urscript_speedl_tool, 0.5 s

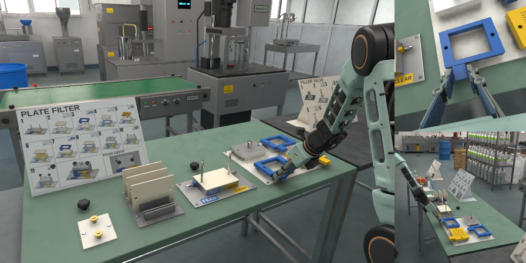R 333 538 894, -26 84 48, 88 0 48, 31. Base. Camera 577, 1 39 92, 100 -2 0

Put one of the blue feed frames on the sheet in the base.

speedl(in_tool([0.018, -0.003, -0.026, 0.00, 0.00, 0.00]), a=5)
rq_move(255)
set_base([0.000, 0.000, 0.000])
